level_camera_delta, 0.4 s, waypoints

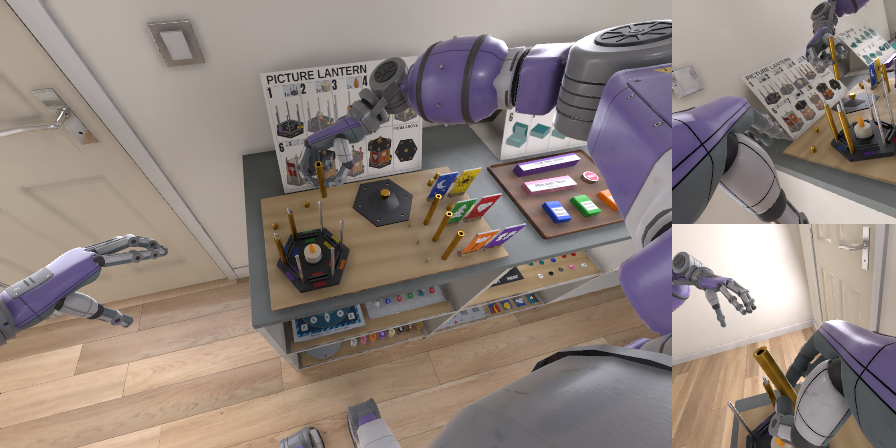R -30 372 343, -14 69 -71, -98 0 19, 1, tips 17 34 106, 19 56 108, 6 45 63, -10 43 55. L -311 407 168, 38 88 27, -34 40 -85, 96, tips 15 12 123, 21 -106 124, 4 -106 125, -13 -107 122. Base. Head -21 55. Camera 1400, 0 82 58, 100 0 0

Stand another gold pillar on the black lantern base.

R491497511475528508499t501506497i501493497m500500500r500500500 L500500500 B500500500
